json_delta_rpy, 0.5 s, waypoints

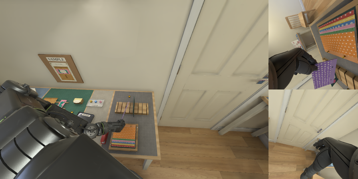R 403 -401 543, 0 0 -100, 100 0 0, 81, tips 13 -10 103, 18 89 104, 3 90 105, -11 90 102, -24 88 86. L 327 277 144, 86 24 -45, -16 97 20, 0, tips 12 -37 104, 20 -44 106, 5 -45 105, -8 -34 48, -18 -34 43. Base. Head 33 46. Camera 119 43 739, 58 38 -72, 54 -84 0

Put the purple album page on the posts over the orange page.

{"right": {"position": {"x": 0.2, "y": 0.2, "z": 0.0}, "rotation": {"roll": 0.0, "pitch": -0.1, "yaw": 0.0}}, "left": {"position": {"x": -26.7, "y": 7.4, "z": -14.7}, "rotation": {"roll": 25.3, "pitch": 0.0, "yaw": -29.3}, "thumb": {"thumb_x": 8.0, "thumb_y": -40.0, "thumb_z": -30.0}, "index": {"index_x": -6.8, "index_y": 24.7, "index_z": -14.2}, "middle": {"middle_x": -1.3, "middle_y": 21.0, "middle_z": -14.0}, "ring": {"ring_x": -1.0, "ring_y": -1.2, "ring_z": -1.1}, "little": {"little_x": 0.0, "little_y": -1.1, "little_z": -0.2}}, "base": {"forward": 0.0, "left": 0.1, "turn_left": 0.0}}
